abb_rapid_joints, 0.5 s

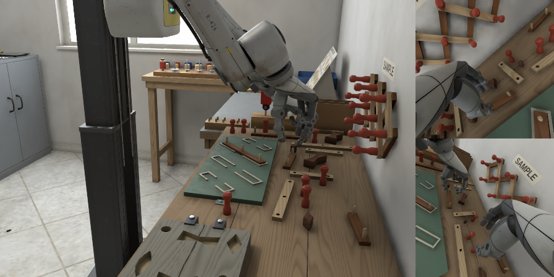R joints 62 91 -111 120 5 -8 72, 486 -371 1003, 0 0 -100, 79 62 0, 46, tips 14 20 134, 26 82 136, 7 82 135, -11 44 71. L joints 47 12 -85 97 9 -81 87, 508 -130 906, -1 0 -100, -97 23 1, 33, tips 15 -26 134, 25 -76 136, 7 -76 135, -11 -44 71. Torso joints 895. Camera 413 -1218 1275, -14 94 -33, 99 14 0
T_ROB_R: MoveAbsJ [62.0,91.3,-111.5,119.7,4.7,-7.9,71.7], vmax, fine, tool0;
T_ROB_R: g_MoveTo 45.9;
T_ROB_R: Set_thumb [13.5,19.7,133.8];
T_ROB_R: Set_index [26.2,81.7,135.8];
T_ROB_R: Set_middle [6.9,81.9,135.4];
T_ROB_R: Set_ring [-10.7,43.7,70.9];
T_ROB_L: MoveAbsJ [46.6,11.8,-84.9,97.2,8.6,-81.4,86.5], vmax, fine, tool0;
T_ROB_L: g_MoveTo 33.0;
T_ROB_L: Set_thumb [14.6,-26.4,133.9];
T_ROB_L: Set_index [25.4,-75.5,135.6];
T_ROB_L: Set_middle [7.1,-75.7,135.4];
T_ROB_L: Set_ring [-10.6,-43.7,71.2];
Set_torso [895.1];

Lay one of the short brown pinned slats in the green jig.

T_ROB_R: g_MoveTo 45.8;
T_ROB_R: Set_thumb [13.2,19.5,133.8];
T_ROB_R: Set_middle [6.9,82.0,135.3];
T_ROB_R: Set_ring [-10.8,43.7,71.0];
T_ROB_L: MoveAbsJ [45.2,11.4,-86.2,94.3,7.0,-78.6,87.2], vmax, fine, tool0;
T_ROB_L: g_MoveTo 30.6;
T_ROB_L: Set_thumb [14.9,-27.1,133.8];
T_ROB_L: Set_index [25.4,-73.5,135.6];
T_ROB_L: Set_middle [7.1,-73.6,135.4];
T_ROB_L: Set_ring [-10.6,-42.7,71.2];
